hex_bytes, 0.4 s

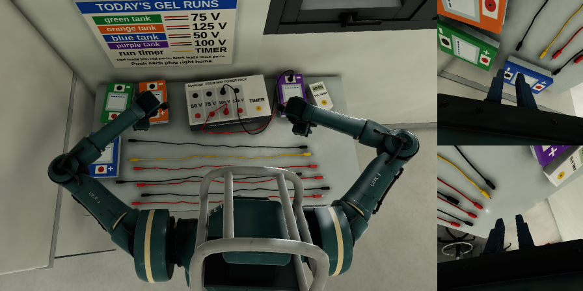R 349 1003 393, 49 87 3, 31 -21 93, 21. L -310 997 412, -44 90 6, 14 13 -98, 21. Base. Camera 1193, 0 95 30, 100 0 0

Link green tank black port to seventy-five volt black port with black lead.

8F36D7A928045CA514CF77AC8A8B478095439BDCF7800800800
